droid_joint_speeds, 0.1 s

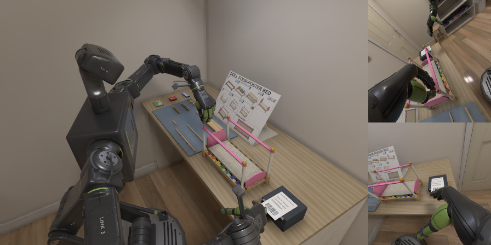R joints 53 78 -55 99 -57 55 -165, 448 -287 180, -26 71 -66, 97 18 -18, 96, tips 15 -12 123, 21 106 124, 4 106 125, -13 107 122, -28 104 102. L joints 106 63 -95 120 106 -56 -8, 409 154 235, 1 -3 -100, -45 89 -3, 7, tips 15 -33 125, 23 -54 125, 7 -56 126, -10 -41 62, -21 -40 56. Torso joints 351. Base. Camera 271 -718 839, 4 82 -57, 99 -10 -7

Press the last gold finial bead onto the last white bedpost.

[0.00, 0.00, 0.00, 0.00, 0.00, 0.00, 0.00, 0.00, 0.000, 0.000, 0.000, 0.000, 0.000, 0.000, 0.000, 0.000, 0.000, 0.000, 0.000, 0.000, 0.000, 0.000, 0.000, -0.05, 0.01, -0.02, 0.04, -0.08, 0.06, 0.03, 1.00, 0.000, 0.000, 0.000, 0.000, 0.000, 0.000, 0.000, 0.000, 0.000, 0.000, 0.000, 0.000, 0.000, 0.000, 0.000, 0.000, 0.000, 0.000, 0.00]
